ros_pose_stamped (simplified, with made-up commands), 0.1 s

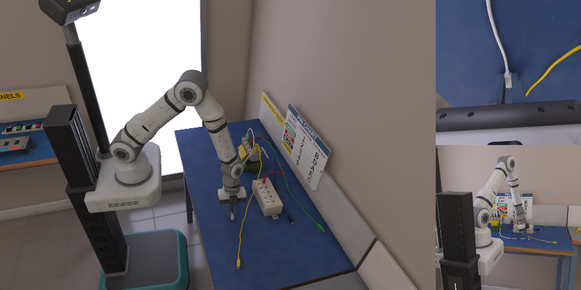R 464 -199 14, 0 -28 -96, 100 0 0, 10. Base. Camera 274 -946 1047, 12 75 -64, 99 -15 2
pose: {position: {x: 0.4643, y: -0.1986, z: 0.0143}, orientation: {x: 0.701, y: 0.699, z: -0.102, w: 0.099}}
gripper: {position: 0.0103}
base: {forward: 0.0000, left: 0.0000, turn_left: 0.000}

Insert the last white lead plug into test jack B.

pose: {position: {x: 0.4632, y: -0.1996, z: 0.0313}, orientation: {x: 0.716, y: 0.690, z: -0.080, w: 0.069}}
gripper: {position: 0.0002}
base: {forward: -0.0002, left: 0.0000, turn_left: 0.000}
